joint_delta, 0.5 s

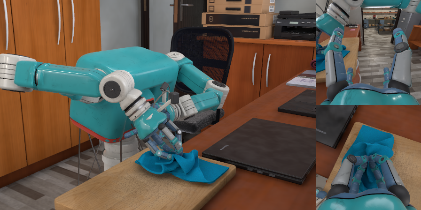R joints 88 110 -72 109 -72 43 -46, 549 -446 59, 63 25 -73, -23 -85 -48, 2, tips 0 -7 121, 7 0 121, 0 8 122, -8 0 121. L joints 94 -2 -67 72 -53 7 -100, 375 -358 80, -10 -100 2, -71 8 70, 126, tips 0 73 123, 73 0 123, 0 -73 123, -73 0 123. Torso joints 156. Camera 952 -1126 399, -54 80 -27, 83 56 0

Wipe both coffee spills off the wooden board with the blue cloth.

R504396514364499539462498t500528475i462500458m500462458r539500458 L498500498496502503503500m500488495
